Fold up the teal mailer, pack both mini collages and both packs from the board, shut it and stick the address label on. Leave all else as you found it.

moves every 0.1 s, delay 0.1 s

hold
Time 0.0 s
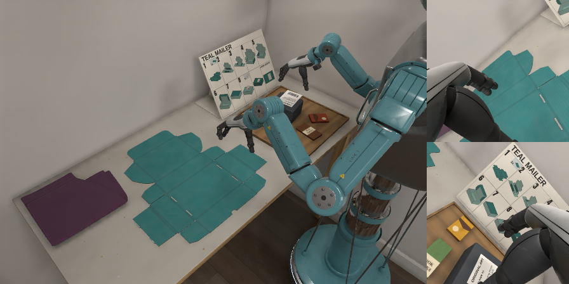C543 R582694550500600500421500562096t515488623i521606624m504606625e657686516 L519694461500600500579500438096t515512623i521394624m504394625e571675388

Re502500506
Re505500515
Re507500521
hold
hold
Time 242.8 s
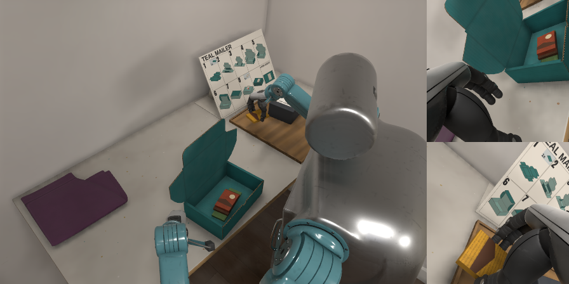C543 R544720530499600503434497575050t514509624i521573626m504573625e617701475 L475712382499600509513509401060t515491624i521416625m504416625e491691288

R500500465499462500500
R498500458499462500500
R495501451499463500500
R493501444499466501500
R492501439499469501500
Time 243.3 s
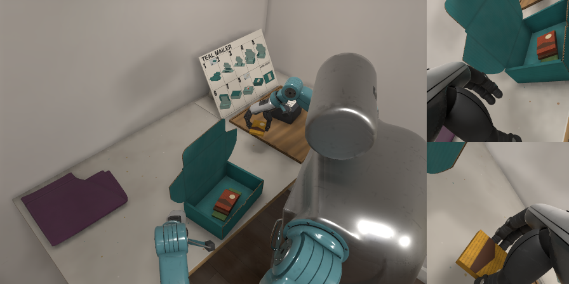C543 R542720510498600501403498525050t514509624i521573626m504573625e626698474 L475712382499600508513509401060t515491624i521416625m504416625e491691288

R492502436499470500500
R492502436499470500500
R489502437499472500500
R485501439499476500500e485505505
R476500442499484500500e472511504
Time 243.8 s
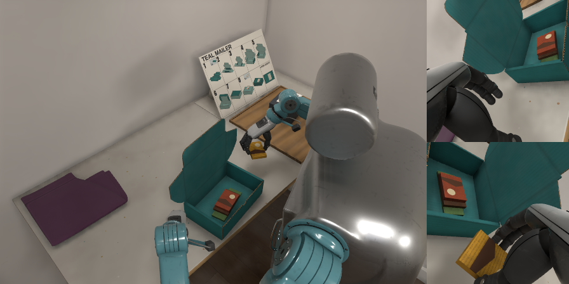C543 R536721474498600500405498470050t514509624i521573626m504573625e625698474 L475712382499600508513508401060t515491624i521416625m504416625e491691288

R468500446499491500500e461518500
R462500449e452521495
R460500450e447523488
R459502451e446522481
R462508454
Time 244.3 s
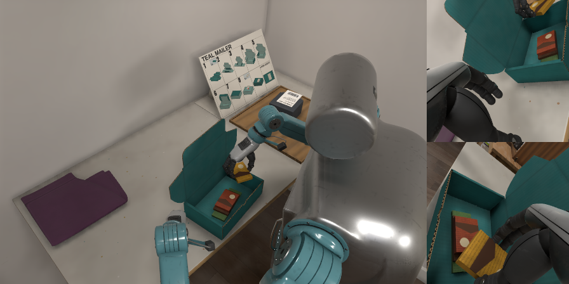C543 R517722447498600499407498463050t514509624i521573626m504573625e601708471 L475712382499600508513508401060t515491624i521416625m504416625e491691288

R473527467
R486544483
R496540494
R500524499
R500512501
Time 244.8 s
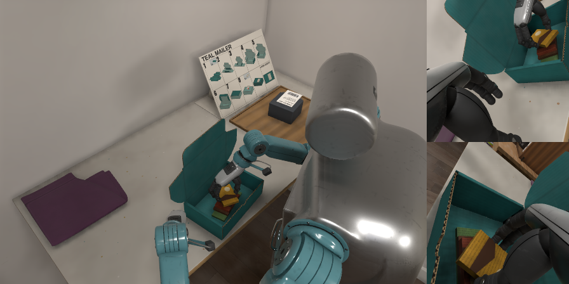C543 R509736438498600499407498463050t514509624i521573626m504573625e597713463 L475712382499600508513508401060t515491624i521416625m504416625e491691288

R501506501
hold
hold
R500501500
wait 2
Rt501520498i499488497m500493498
Rt501500500i500499500m500499500
Rt500499500i500501500m500501500
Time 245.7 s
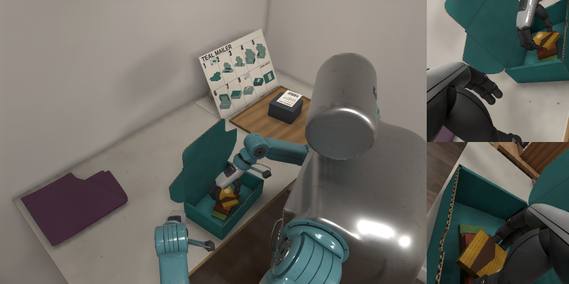C543 R509738438498600499407498463053t514507624i521574626m504574625e598713462 L475712382499600508513509401060t515491624i521416625m504416625e491691288

Rt500499500i500502500m500502500
Rt500499500i500502500m500502500
Rt500498500i500502500m500503500
Rt500494500i500511500m500510500
Rt501491500i500513500m500513500
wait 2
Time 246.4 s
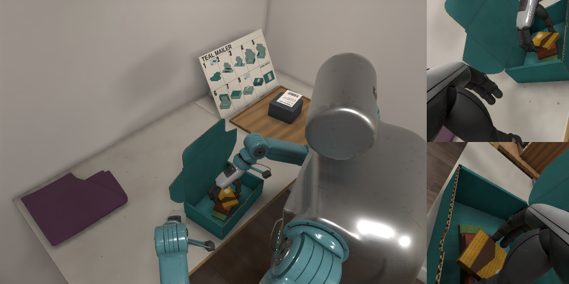C543 R509738438498600499407498463073t515499624i521587626m504587626e598713462 L475712382499600508513509401060t515491624i521416625m504416625e491691288

Rt501499500
Rt500501500
R500499500t500502500
Rt500503500
L496495496500505500500
Rt500503500 L489485488499515500500
R500484501500499500500t500504500 L483477482499522500500
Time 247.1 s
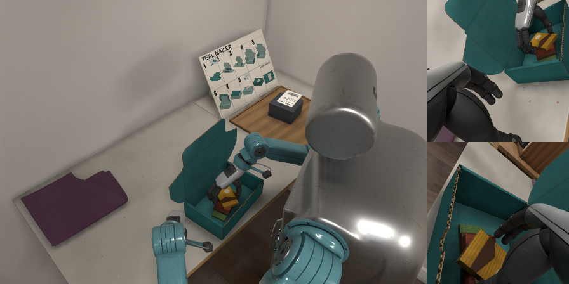C543 R509738438498600499407498463074t516500624i521589626m504589626e599713462 L474711380499600508508508401060t515491624i521416625m504416625e491690287

R501458503 L482475480499524500500
R506443513500494500500 L482475480499524500500
R515446528500485500500e490479534 L482474481499524500500
R522454542499477500500e501473540 L482474481499524500500
R526459549499473500500e508469540 L483475481498525500500
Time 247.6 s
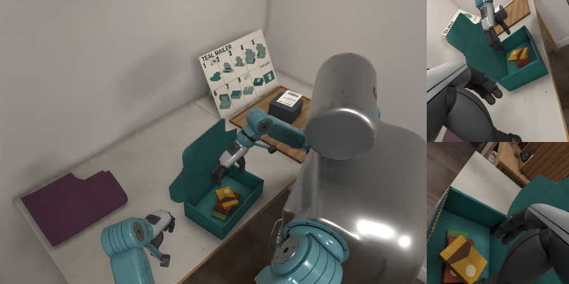C543 R515715448497600499416497446071t516503624i521589626m504589626e594705476 L464696369502600506462507408060t515491624i521416625m504416625e481678288

R527461551499472500500e508467537 L487480485499520500500
R528462552499472500500e509462537 L494490492499510500500
R528463552499472500500e513451541
R528463552499472500500e515440540
R521470542499478500500e512449528
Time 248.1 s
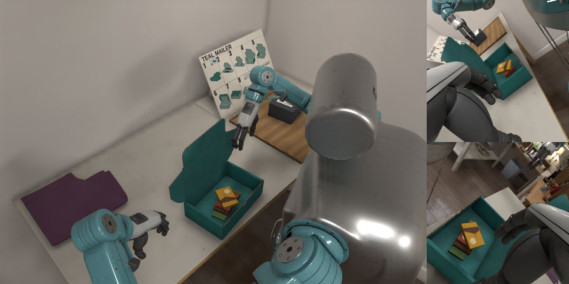C543 R529695474498600496453496412071t516503624i521589626m504589626e600682496 L461691365503600505446506416060t515491624i521416625m504416625e478676292

R511484522499489500500e506474513
hold
L499500500
hold
B499500498
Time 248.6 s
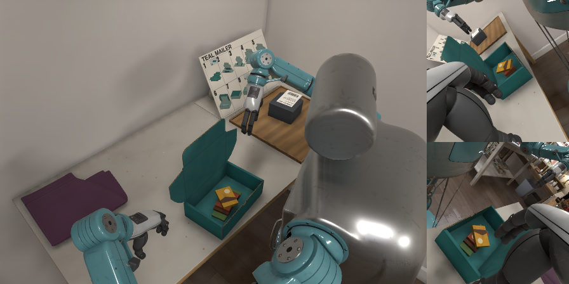C543 R532691480498600495461495408071t516503624i521589626m504589626e601676499 L460691365503600505446506416060t515491624i521416625m504416625e477676292

B492497489
B479491472
B467486456
R505499501500500501500 B461484448
B464485452
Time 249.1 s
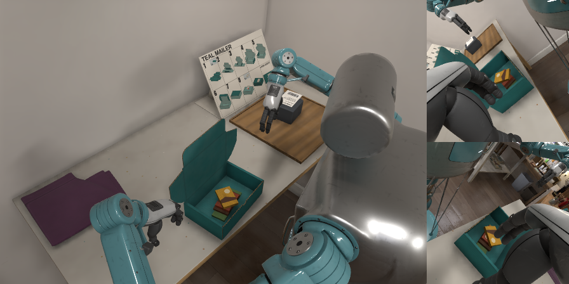C543 R559691483497600495451495413071t516503624i521589626m504589626e630676494 L474691378504600504436505423060t515491624i521416625m504416625e482676303

B475489466
B490495485
hold
hold
hold
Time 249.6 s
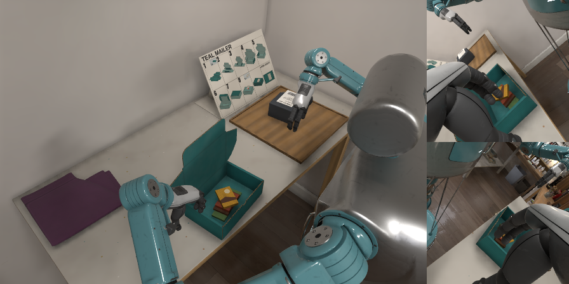C543 R572691484497600496446495416071t516503624i521589626m504589626e644676490 L481691384504600504432506427060t515491624i521416625m504416625e485676309

hold
hold
hold
hold
hold
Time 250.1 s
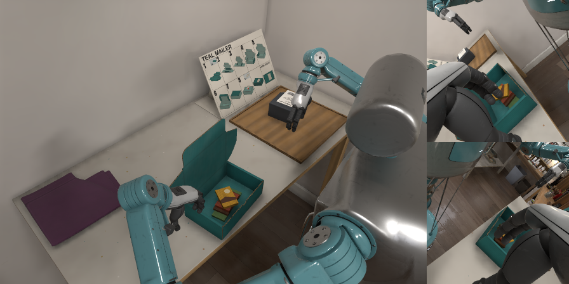C543 R573691484497600496446495416071t516503624i521589626m504589626e644676490 L482691384504600504432506427060t515491624i521416625m504416625e485676309

R483497500501489505500t499503500i500499500m500497500e480500505 L495497511505513503500
R466495501502478510500t499505500i500496500m500495500e462495510 L488494521511526505500
R457494503502472512500e455488511 L485493528513532506500e488489536
R458494503502472513500t500503500i500496500e457484509 L485493527513532506500e487478531
R460493501502473513500t500505500m500498500e457481507 L486492526513532507500e487472530
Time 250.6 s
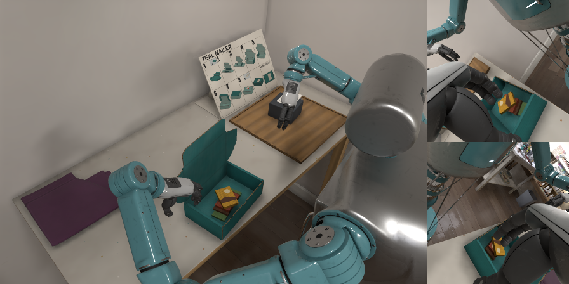C543 R557689485483598494480491403062t515508624i521585626m504585626e627672494 L476688394502598520408509462060t515491624i521416625m504416625e481671322

R459493501503473513500t500501500i500499500m500499500e456479505 L486493527514531507500e489471532
R458494503503473513500e455476502 L485496533513531506500e493472539
R457495502503473513500e454473498 L485500539512528506500e497473548
R456498500502477511500e452476493 L491507546508519505500e503479552
R454503497502482509500e450484486 L496513547504509503500e509487551
